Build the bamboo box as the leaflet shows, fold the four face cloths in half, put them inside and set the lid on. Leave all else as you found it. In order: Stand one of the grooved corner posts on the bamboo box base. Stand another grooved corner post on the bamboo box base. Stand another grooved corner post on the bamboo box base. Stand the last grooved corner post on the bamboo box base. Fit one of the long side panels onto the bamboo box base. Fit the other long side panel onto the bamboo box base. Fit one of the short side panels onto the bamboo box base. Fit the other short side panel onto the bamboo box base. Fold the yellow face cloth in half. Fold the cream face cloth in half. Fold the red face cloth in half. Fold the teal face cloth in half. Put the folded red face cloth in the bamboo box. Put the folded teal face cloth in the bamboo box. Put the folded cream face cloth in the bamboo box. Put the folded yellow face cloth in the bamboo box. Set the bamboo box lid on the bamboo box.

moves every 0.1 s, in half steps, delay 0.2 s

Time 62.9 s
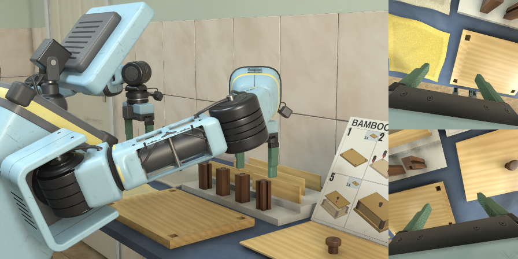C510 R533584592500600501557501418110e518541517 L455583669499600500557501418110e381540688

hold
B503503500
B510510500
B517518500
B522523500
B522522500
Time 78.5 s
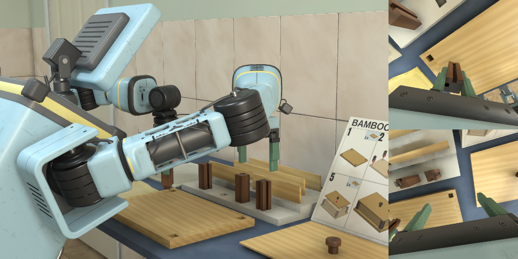C510 R536584607500600501557501418110e520541532 L474600653500600501479501402030e411544695

L435500483500536500500
L435500483500536500500
L435500483499536502500
L433500482499536502500e464500513
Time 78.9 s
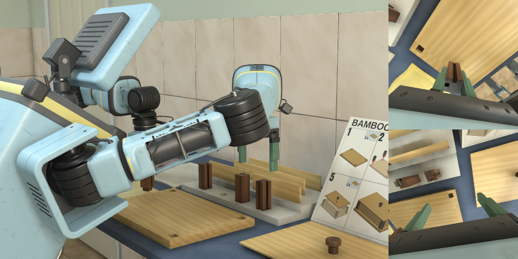C510 R536584607500600501557501418110e520541532 L460600649501600500453501412030e402544699

L433500482502536501500e469498509
L435500483502536501500e468500511
L440502484499534502500e469500509
L450506486499528502500e477504507
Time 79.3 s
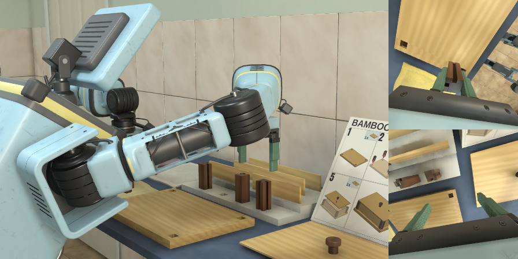C510 R536584607500600501557501418110e520541532 L445600645500600501431501428030e394545702

L464512490500522500500
L480516495
L494516499
L500510500499500502500
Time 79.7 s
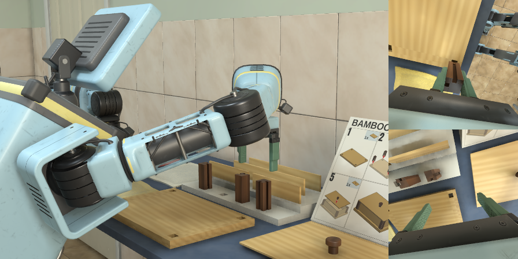C510 R536584607500600501557501418110e520541533 L436602643501600500418501443030e389546704

hold
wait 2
L500502500
L500506500
L500508500
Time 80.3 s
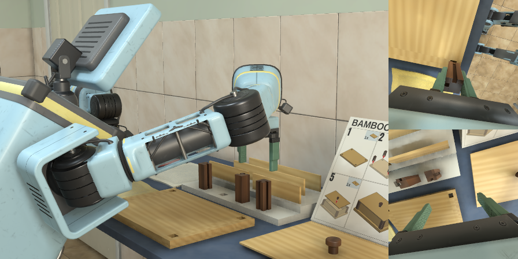C510 R536584607500600501557501418110e520541532 L435603643500600500418500443030e389547705

L498510499
L498512499
L500514500
L502514501
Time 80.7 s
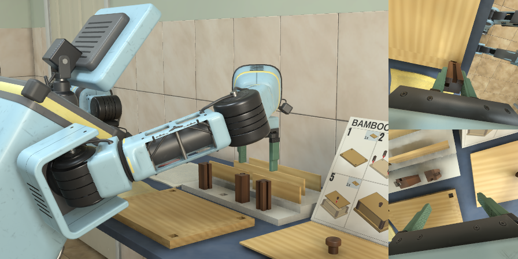C510 R536584607500600501557501418110e520541533 L435605643500600500418500443030e389548705

L500512500
L500508500
L500504500
L500502500
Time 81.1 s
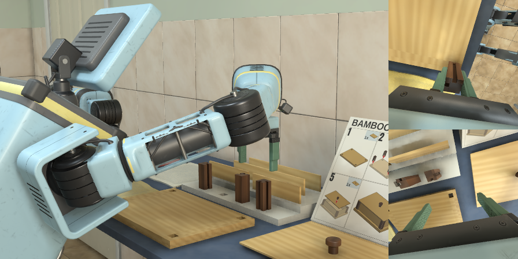C510 R536584607500600501557501418110e520541533 L435608643500600500418500443030e389550705

L500502500
hold
hold
hold
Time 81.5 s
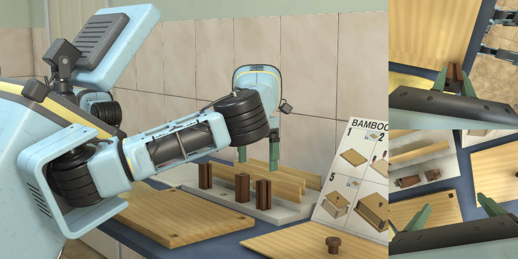C510 R536584607500600501557501418110e520541533 L435609643500600500418500443030e389550705

L500500500
L500502500
L500504500
L500506500
L500506500
L500508500
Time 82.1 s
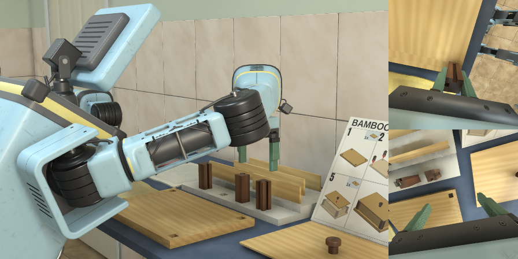C510 R536584607500600501557501418110e520541533 L435610643500600500418500443030e389551705

L500512500
L500516500
L500518500
L500520500
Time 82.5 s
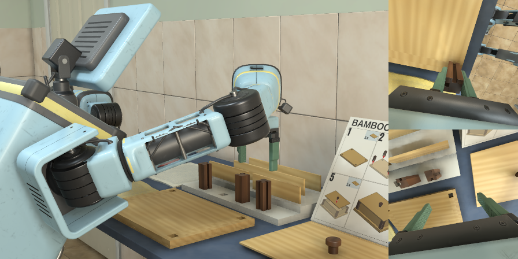C510 R536584607500600501557501418110e520541533 L435610643500600500418500443030e389551705

L500522500
hold
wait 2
L500522500
L500526500
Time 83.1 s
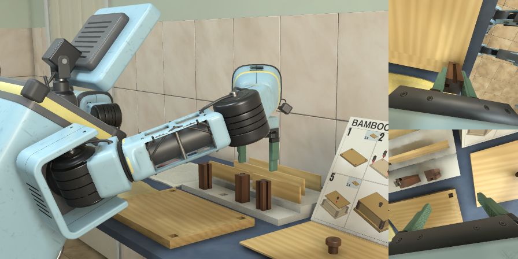C510 R536584607500600501557501418110e520541533 L435610643500600500418500443030e389551705

L499526502
L499524502
L499526502
hold
hold
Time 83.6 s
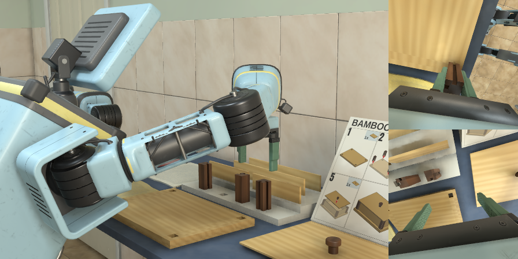C510 R536584607500600501557501418110e520541532 L435611643500600500418500443030e390552705

L499518502
L499510502e500496500
L499502502
L499494502
hold
L500496500
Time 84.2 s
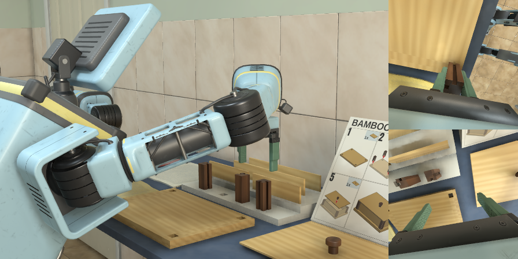C510 R536584607500600501557501418110e520541532 L435611643500600500418500443030e389551705

hold
hold
L500488500
L498478499
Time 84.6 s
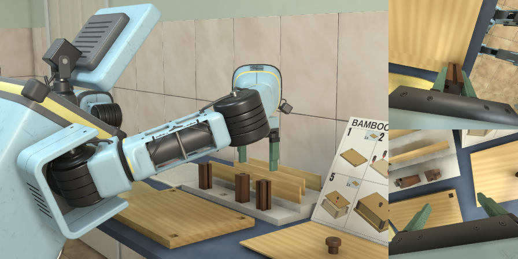C510 R536584607500600501557501418110e520541532 L435610643500600500418500443030e389550705

L498484499
L500496500
hold
hold
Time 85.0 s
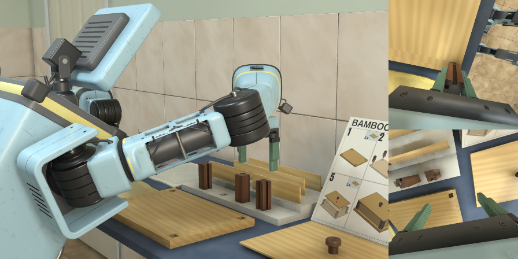C510 R536584607500600501557501418110e520541533 L435607643500600500418500443030e389549705

L500506500
L500512500
L500514500
L500512500
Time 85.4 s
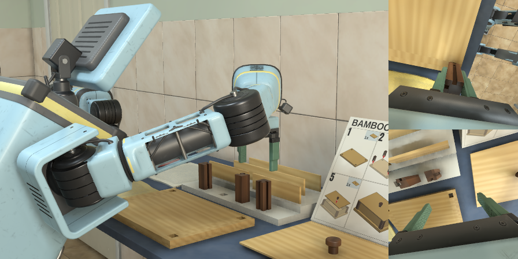C510 R536584607500600501557501418110e520541532 L435608643500600500418500443030e389549705

hold
L500502500
hold
hold
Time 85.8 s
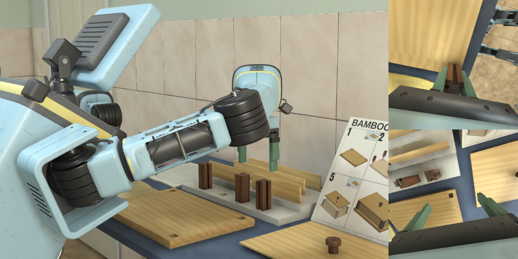C510 R536584607500600501557501418110e520541532 L435610643500600500418500443030e389551705

hold
L500502500
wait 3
L500502500
hold
L500502500
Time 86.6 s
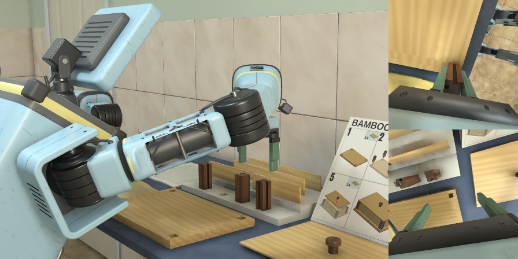C510 R536584607500600501557501418110e520541532 L435611643500600500418500443030e390551705

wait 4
L500502500
hold
hold
L500504500
hold
L500506500
hold
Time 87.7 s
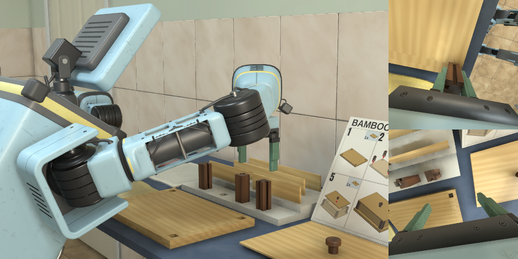C510 R536584607500600501557501418110e520541533 L435611643500600500418500443030e390551705

hold
L500508500
L500510500
L500512500
hold
hold
L500516500
L500518500
hold
L500520500
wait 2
L500514500
L500510500
L500504500
L500500500
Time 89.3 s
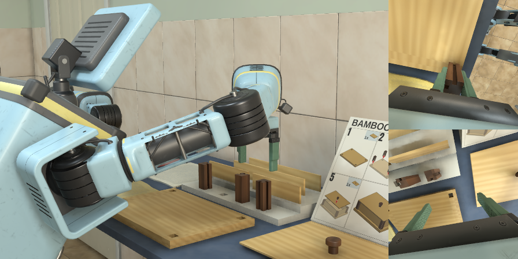C510 R536584607500600501557501418110e520541533 L435611643500600500418500443030e389552705

hold
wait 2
L500498500
hold
hold
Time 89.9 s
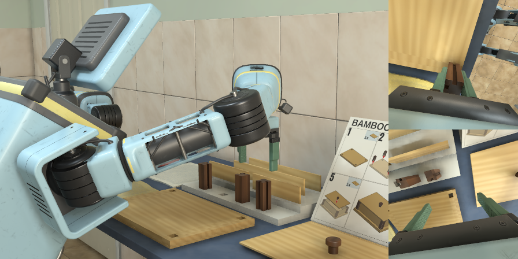C510 R536584607500600501557501418110e520541532 L435611643500600500418500443030e390551705

hold
L500498500
hold
hold
hold
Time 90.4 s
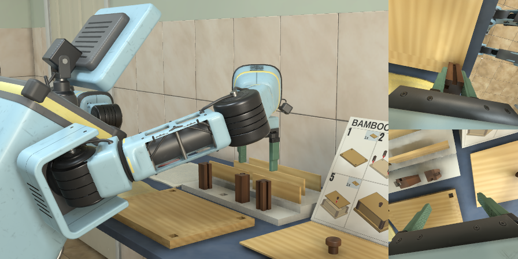C510 R536584607500600501557501418110e520541532 L435611643500600500418500443030e390551705

L500502500
hold
L500502500
hold
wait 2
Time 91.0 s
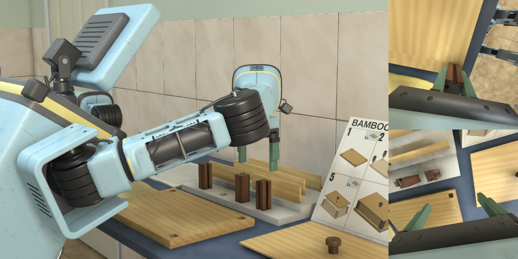C510 R536584607500600501557501418110e520541532 L435611643500600500418500443030e390551705

L500500500500500500514
hold
hold
hold
hold
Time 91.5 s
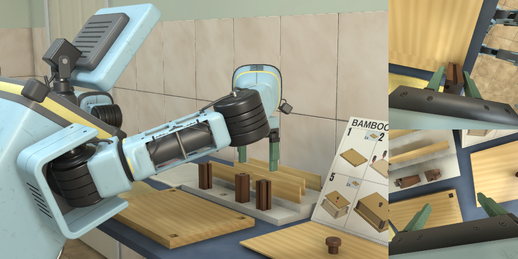C510 R536584607500600501557501418110e520541532 L435611643500600500418500443044e390551705

hold
L500474500
L500446500e492466495
L500436500e487458494
L498440499
L497464501
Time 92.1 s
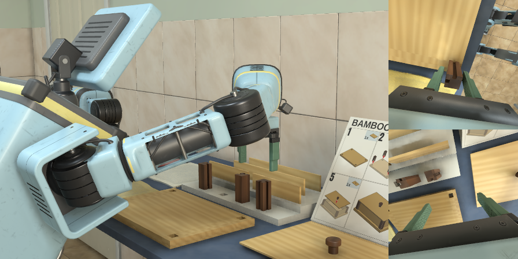C510 R536584607500600501557501418110e520541532 L435605643500600500418500443044e389548705

hold
L502500501
hold
L500500500500500500460
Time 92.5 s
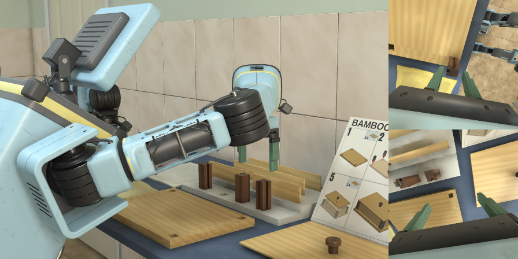C510 R536584607500600501557501418110e520541532 L435597643500600500418500443044e387543704

L500500500500500500460
L500500500500500500463
hold
hold
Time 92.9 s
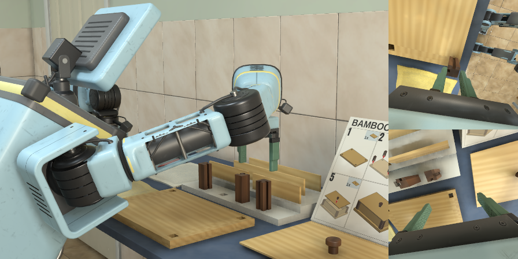C510 R536584607500600501557501418110e520541532 L435597643500600500418500443023e387544704

hold
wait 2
L500506500
L500512500
L500514500
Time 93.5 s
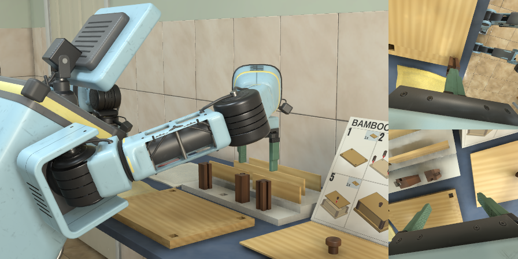C510 R536584607500600501557501418110e520541532 L435597643500600500418500443000e387544704

L500512500
hold
L500510500500500500500
hold
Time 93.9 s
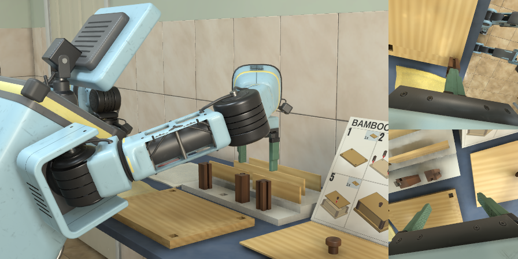C510 R536584607500600501557501418110e520541532 L435599643500600500418500443000e388544704

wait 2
L500512500
L500514500
L500518500
L500522500
L500526500
L500530500
L500534500
L500538500
L500540500
hold
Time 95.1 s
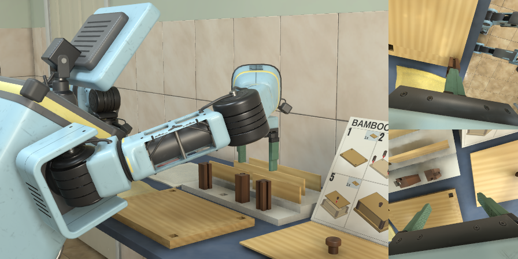C510 R536584607500600501557501418110e520541533 L435599643501600500418501443000e388545704

L500542500
hold
L503502502500500500510
L503502502500500500505
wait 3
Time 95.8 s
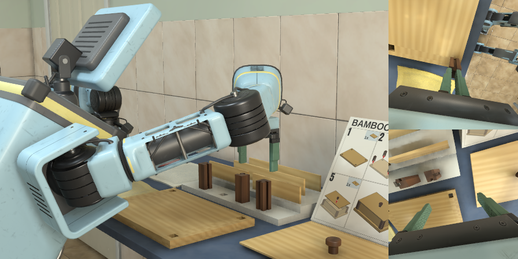C510 R536584607500600501557501418110e520541532 L436599643500600500418500443007e388545704

L501502503
L501496503
R500502500 L499492502500500500500
hold
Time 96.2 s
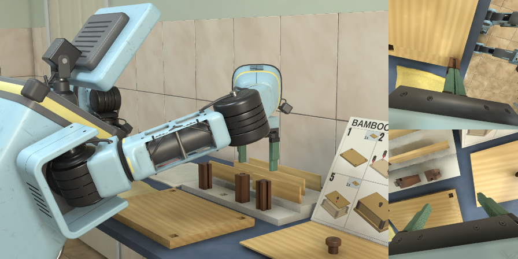C510 R536584607500600501557501418110e520541532 L435599643500600500418500443000e388545704

hold
hold
L500498500500500500540
L500500500500500500540
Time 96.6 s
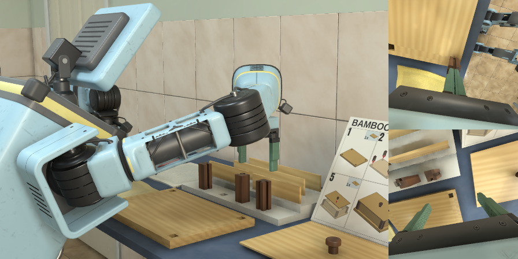C510 R536584607500600501557501418110e520541532 L435598643500600500418500443000e388544704

L500500500500500500540
L500500500500500500528
hold
hold
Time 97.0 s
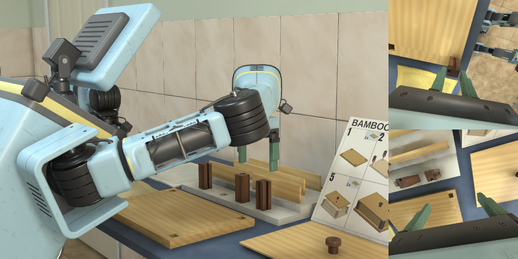C510 R536584607500600501557501418110e520541532 L435597643500600500418500443040e387544704

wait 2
L500516500
L500530500
L500536500
L500534500
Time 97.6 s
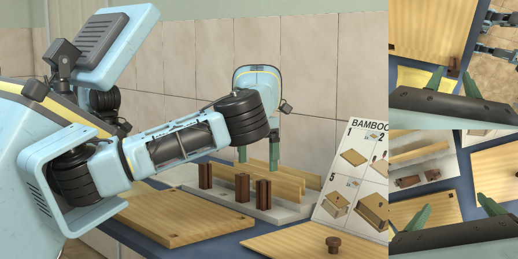C510 R536584607500600501557501418110e520541532 L435599643500600500418500443046e388545704

L500520500
L500506500
hold
hold
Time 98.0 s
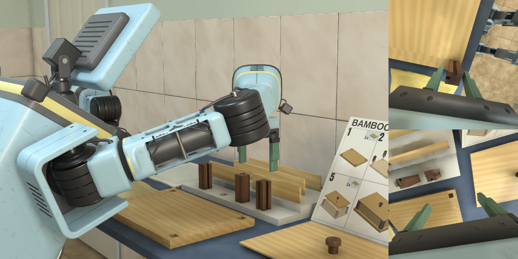C510 R536584607500600501557501418110e520541532 L435605643500600500418500443046e389549705

L500500500500500500460
L500500500500500500460
L500500500500500500461
hold
hold
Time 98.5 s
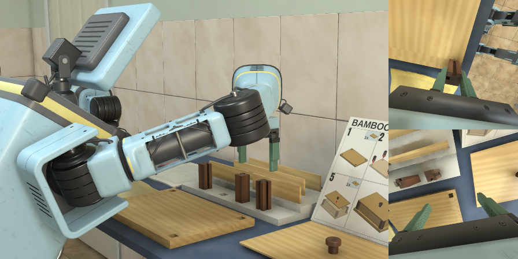C510 R536584607500600501557501418110e520541532 L435605643500600500418500443030e389549705

hold
hold
hold
L500498500
L500496500
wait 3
L500504500
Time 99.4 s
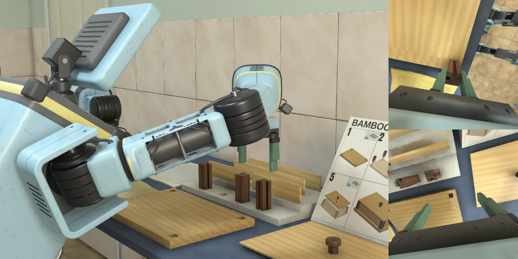C510 R536584607500600501557501418110e520541532 L435605643500600500418500443030e389549705

L501508498
hold
hold
L500506500500500500520
hold
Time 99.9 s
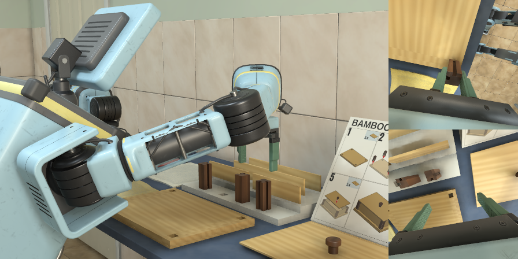C510 R536584607500600501557501418110e520541532 L435605643500600500418500443030e389549705

hold
L500500500
hold
hold
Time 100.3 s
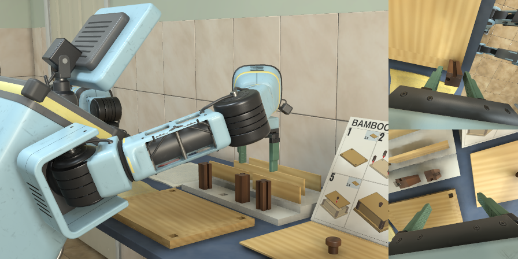C510 R536584607500600501557501418110e520541532 L435606643500600500418500443050e389549705

hold
R501500503 L500492500
R499502506500500500497 L500482500e494482499
R497504512 L500464500
R497504517500500500495 L503450502500498500500
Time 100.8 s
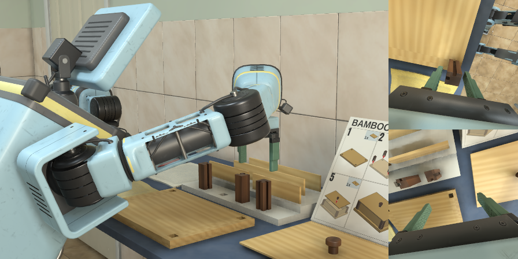C510 R536584608500600501557501418110e520541533 L435605643500600500418500443050e389549705

R496504521 L516452508500490500500
R496506526500500500496 L530462516500480500500
R496508528 L544478525500472500500
R495506530500500500496 L552492530500466500500
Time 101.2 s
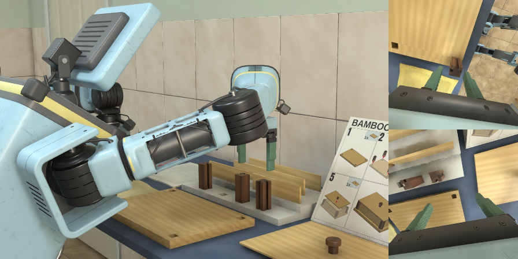C510 R535585612500600501557501418098e520541536 L438595644500600500421500438050e388544704

R494506529 L555500532500464500500
R495506527500500500496 L555500532498464499500e516494493
R495506527 L555500532498462499500
R494508529500500500495 L555498532500462500503
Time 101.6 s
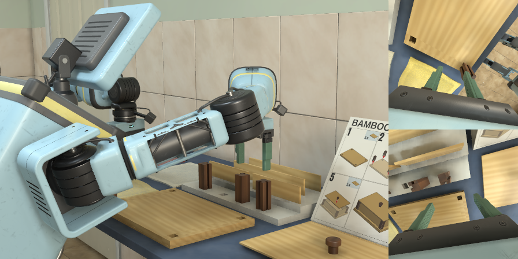C510 R534586618500600501557501418090e519542542 L449593651500600500439500420050e391543703

R495508530 L555500532500464500500
R495506530500500500496 L555500532501464498500
R495506527 L554500534501464498500
R495506527501500498496 L554500534500464500500
